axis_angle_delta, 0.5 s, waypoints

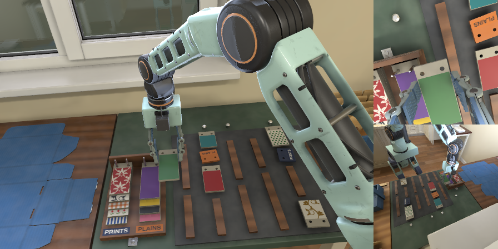R 592 127 104, 0 0 -100, -34 -94 0, 55. Camera -15 299 703, 73 -28 -62, -40 -91 -5

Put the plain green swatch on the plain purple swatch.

position: 2.5 5.3 -0.6; rotation: 0.53 -0.84 0.08 0.5; gripper: 4.6
